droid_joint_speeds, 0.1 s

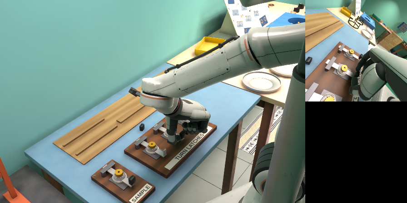R joints -38 -11 136 -62 86 101, 384 83 38, 1 0 -100, 33 -94 0, 13, tips 24 42 155, 25 91 157, 9 62 104, -14 58 88, -31 56 81. Torso joints 359. Base. Camera -288 490 736, 75 -34 -57, -44 -90 -4

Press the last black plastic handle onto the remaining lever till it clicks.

[0.00, 0.00, 0.00, 0.00, 0.00, 0.00, 0.91, 0.000, 0.000, 0.000, 0.000, 0.000, 0.000, 0.000, 0.000, 0.000, -0.001, -0.001, 0.013, 0.000, 0.000, 0.000, 0.000, 0.000, 0.000, 0.00]
